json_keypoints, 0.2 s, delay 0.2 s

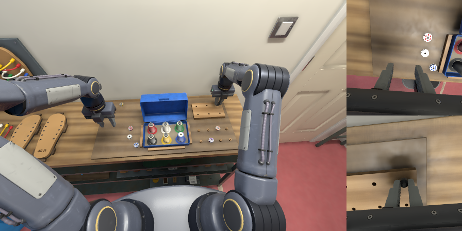R 610 -304 51, 0 0 -100, 0 -100 0, 14. L 442 258 144, 0 0 -100, 0 -100 0, 40. Base. Head -4 53. Camera 47 -5 716, 59 -4 -80, -7 -100 0
{"right": {"points": [609.6, -303.5, 171.0, 609.7, -286.5, 51.0, 609.6, -320.6, 51.0]}, "left": {"points": [442.4, 257.8, 264.3, 442.2, 227.7, 144.3, 442.4, 288.1, 144.4]}, "base": [0.0, 0.0, 0.000], "head": [-0.071, 0.932]}

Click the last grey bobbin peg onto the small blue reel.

{"right": {"points": [610.1, -303.6, 170.4, 610.0, -293.6, 50.4, 609.9, -313.6, 50.5]}, "left": {"points": [442.7, 257.7, 264.2, 442.4, 227.6, 144.1, 442.7, 288.0, 144.2]}, "base": [-0.2, -0.2, 0.000], "head": [-0.068, 0.930]}
